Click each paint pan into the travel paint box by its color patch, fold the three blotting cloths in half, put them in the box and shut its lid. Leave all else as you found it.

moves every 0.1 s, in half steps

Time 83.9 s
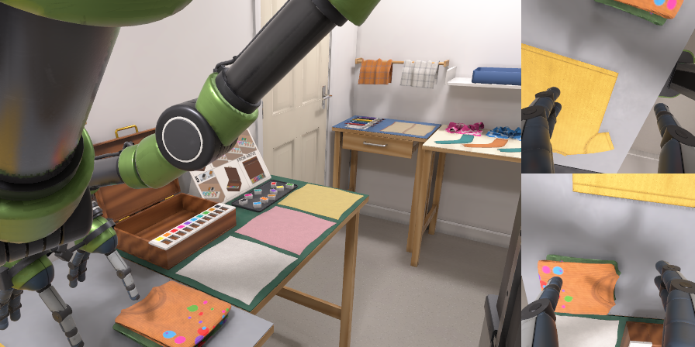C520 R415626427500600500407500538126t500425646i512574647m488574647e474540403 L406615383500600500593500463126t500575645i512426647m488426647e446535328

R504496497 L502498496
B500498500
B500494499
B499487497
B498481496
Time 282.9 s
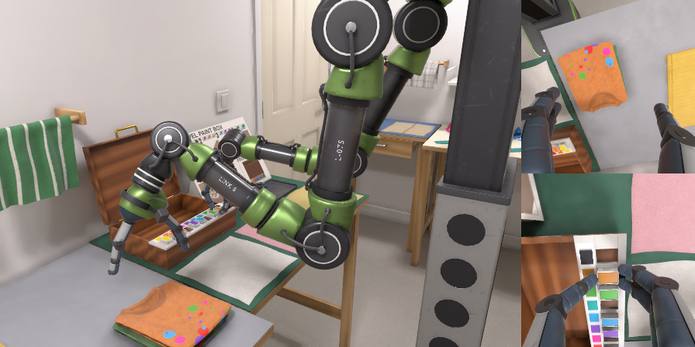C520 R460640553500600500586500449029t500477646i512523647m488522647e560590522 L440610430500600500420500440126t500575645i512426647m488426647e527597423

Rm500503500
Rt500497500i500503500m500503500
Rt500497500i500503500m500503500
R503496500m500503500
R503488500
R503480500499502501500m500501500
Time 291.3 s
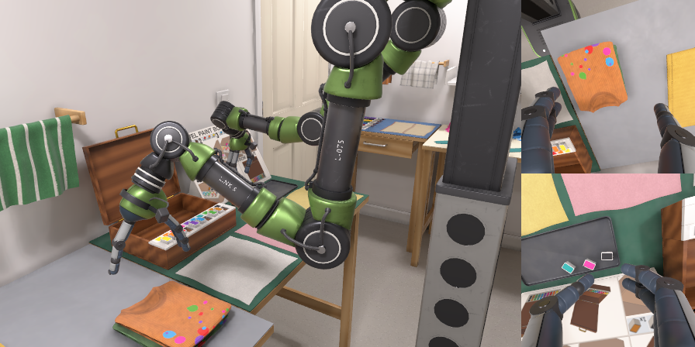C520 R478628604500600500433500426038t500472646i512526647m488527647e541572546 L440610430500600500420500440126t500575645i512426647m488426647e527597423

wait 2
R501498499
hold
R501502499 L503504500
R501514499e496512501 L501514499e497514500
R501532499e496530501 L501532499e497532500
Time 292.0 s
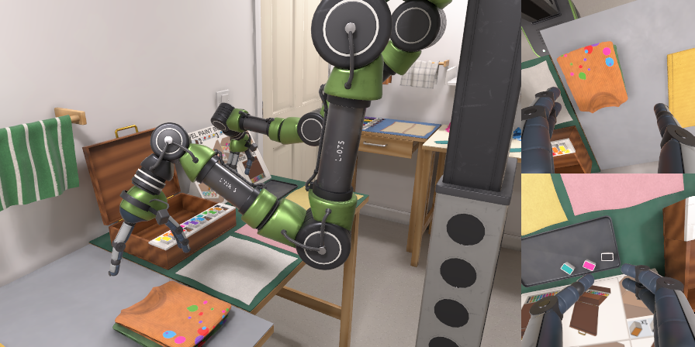C520 R478630603500600500433500425038t500472646i512526647m488527647e541573546 L440611430500600500420500440126t500575645i512426647m488426647e527597423

R501550499e496544501 L501550499e499548501
R503564500e497550503 L503564500e503554500
R503562500e497550503 L503562500e503554500
R503558500e497550503 L503558500e501554499
R501552499e497550503 L501552499e499554501
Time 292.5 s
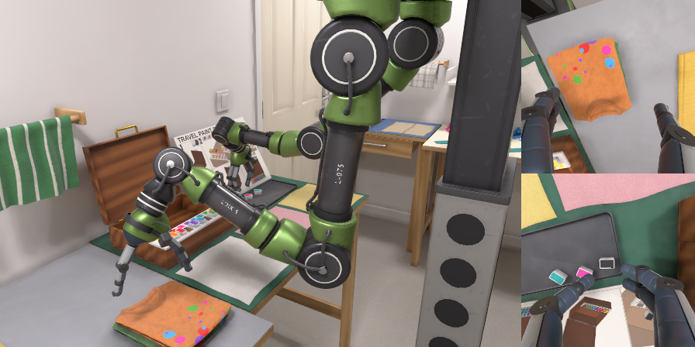C520 R478642604501600500433500426038t500472646i512526647m488527647e541583546 L440623430500600500420500440126t500575645i512426647m488426647e528607423

R501550499e496550501 L501552499e497554500
R501548499e496550501 L501550499e496554501
R503544500e497552503 L501544499e493554501
R503530500e499544501 L503530500e491546502
hold
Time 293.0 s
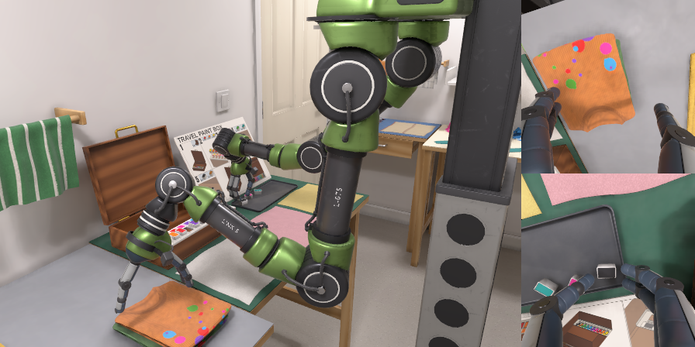C520 R478652604500600500433500425038t500472646i512526647m488527647e541594546 L440633430500600500420500440126t500575645i512426647m488426647e528618423

hold
hold
L501500499
hold
hold
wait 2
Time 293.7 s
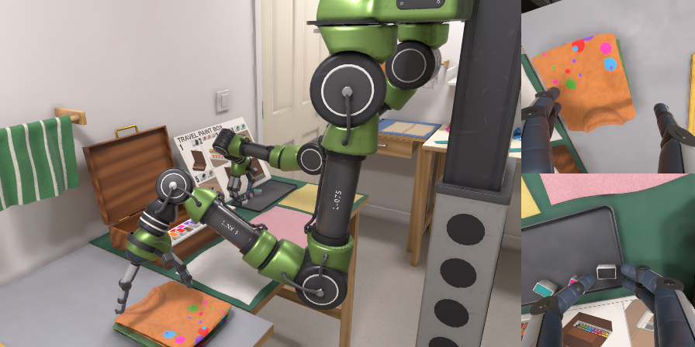C520 R478652604500600500433500425038t500472646i512526647m488527647e541596546 L440633430500600500420500440126t500575645i512426647m488426647e527620423

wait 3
R501500499
R503504500
R501508501
R503510503
R503512503
R503512503
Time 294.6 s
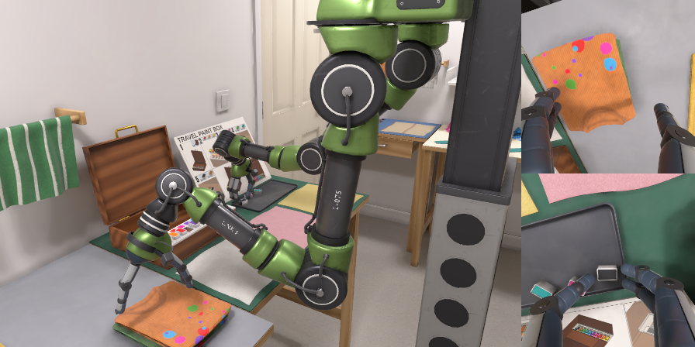C520 R478653604501600500433500425038t500472646i512526647m488527647e540595546 L440633430500600500420500440126t500575645i512426647m488426647e527620423

R503510500
R503508500
R501506499
R501506499
R501502499
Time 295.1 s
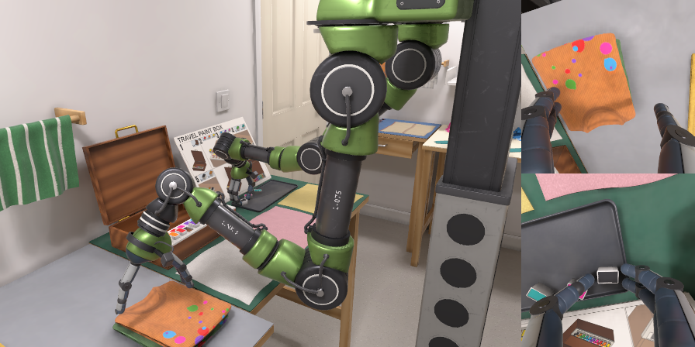C520 R478655604500600500433500426038t500472646i512526647m488527647e540595546 L440633430500600500420500440126t500575645i512426647m488426647e527620423

Ri500501500
hold
Ri500502500
hold
hold
Ri500503500
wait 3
Ri500503501
Rt500503500i500500501m500497500
Rt500505500i500497501m500494500
Rt500505500i500496501
Rt500505500i500495500m500494500
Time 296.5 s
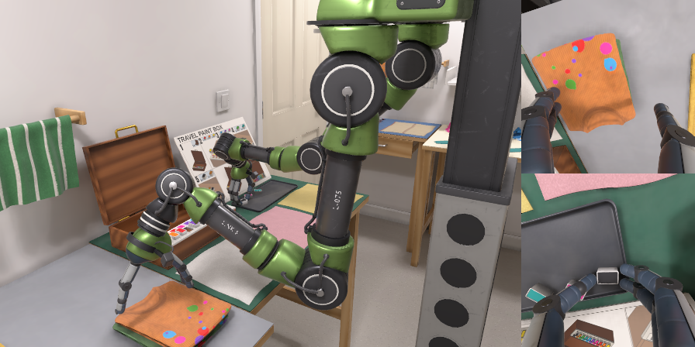C520 R478656604500600500433500425032t500475646i512525647m488524647e540595546 L440633430500600500420500440126t500575645i512426647m488426647e527620423

Rt500505500i500494500m500494500
R503498500t500501500i500494500m500498500
Rt500505498i500496498m500496498
Rt500511496i500492497m500492497
Rt500518493i500489495m500488495
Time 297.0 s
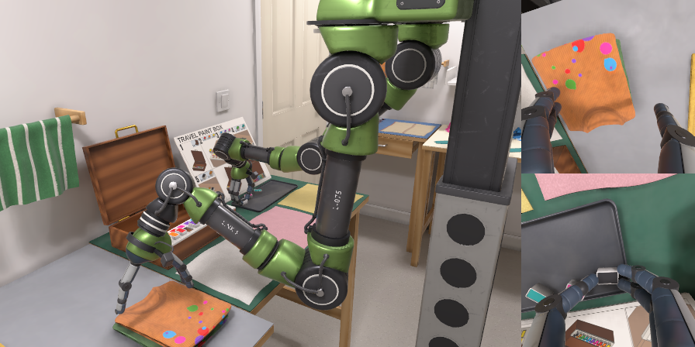C520 R478656604500600500433500425025t500478645i512521647m488520647e541595546 L440633430500600500420500440126t500575645i512426647m488426647e527620423

Ri500488496m500488496
Rm500487496
Rt500515495
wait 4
R501492499
R501484499
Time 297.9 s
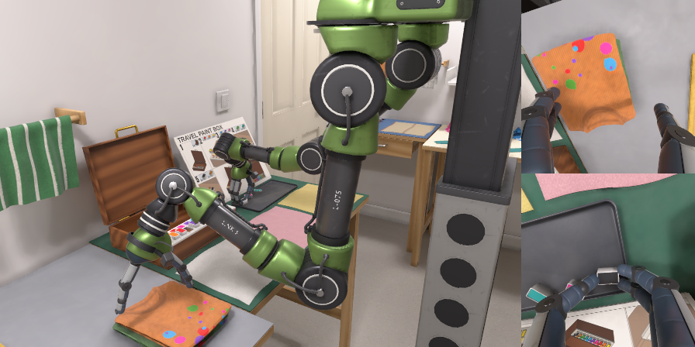C520 R478655604500600500433500425024t500479645i512521646m488520646e541595546 L440633430500600500420500440126t500575645i512426647m488426647e527620423

R501474499
R503470497
R499464487500486500500
R494460473500472500500
R492458461500460500500
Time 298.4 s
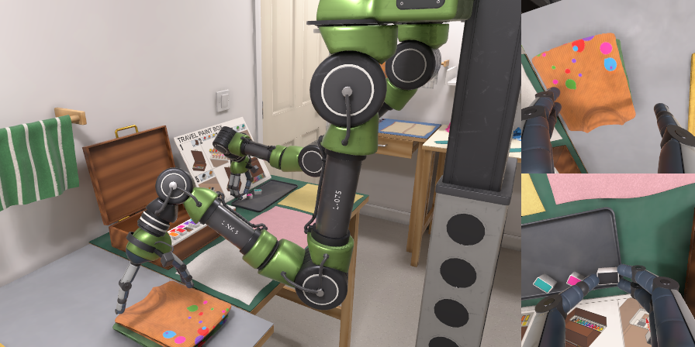C520 R477649602500600500440500420024t500479645i512521646m488520646e541597545 L440633430500600500420500440126t500575645i512426647m488426647e527620423

R490458457500454500500
R490460457500452500500
R490460457500452500500
R490464457500454500500
R488464457500454500500
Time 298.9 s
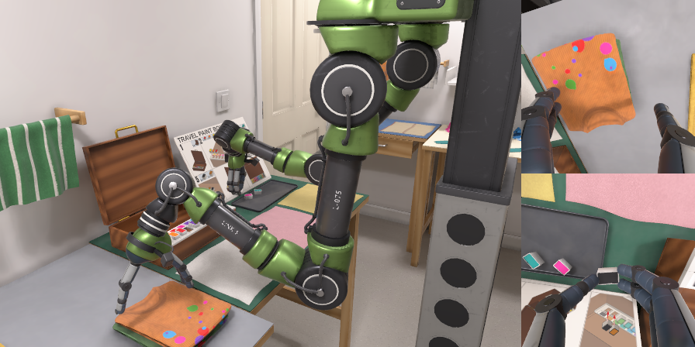C520 R475641593500600500470500405024t500479645i512521646m488520646e545602539 L440633430500600500420500440126t500575645i512426647m488426647e527620423

R490468457500454500500
R488470457500454500500
R490474457500454500500
R490476457500454500500
R490480457499452501500
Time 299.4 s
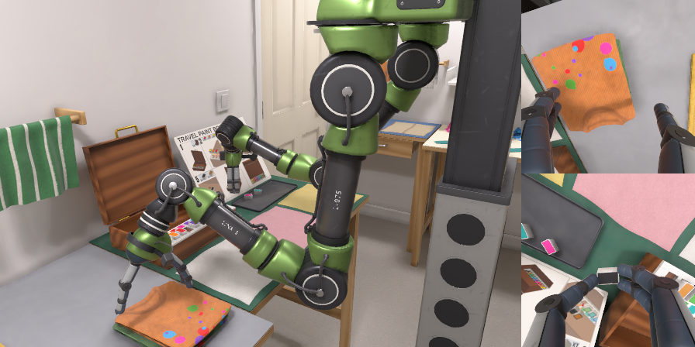C520 R472636585500600501499501400024t500479645i512521646m488520646e548605534 L440633430500600500420500440126t500575645i512426647m488426647e527620423

R489484459499452501500
R489488459500452500500
R489492459500454500500
R490496457500454500500
R490498457499454501500
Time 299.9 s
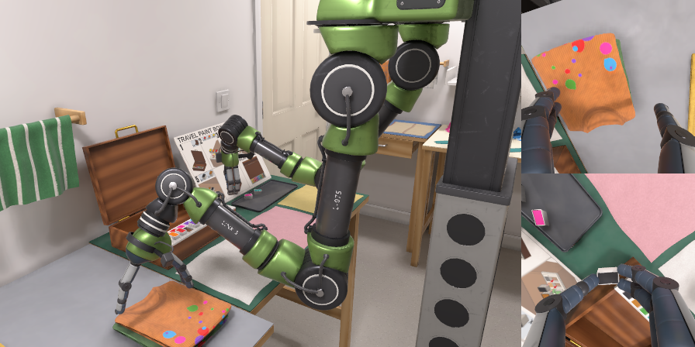C520 R470633576500600500536500407024t500479645i512521646m488520646e551607530 L440633430500600500420500440126t500575645i512426647m488426647e527620423

R488498457500454503500
R489498459499454501500
R489500459500454500500
R489500459500452500500
R490502457500452500500
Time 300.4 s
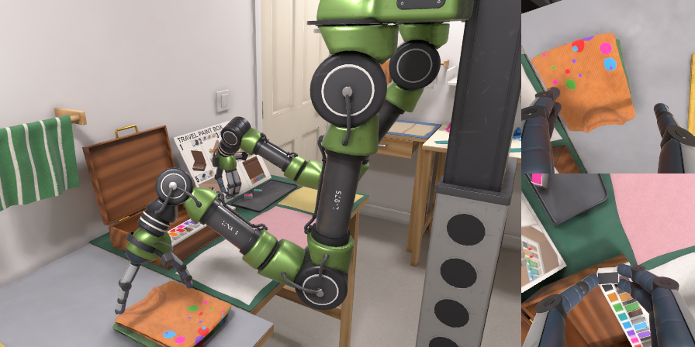C520 R467633568500600501562500421024t500479645i512521646m488520647e554609528 L440633430500600500420500440126t500575645i512426647m488426647e527620423

R490504457499452501500
R490504457499454501500
R490504460499456501500
R493510471500468500500
R496518484
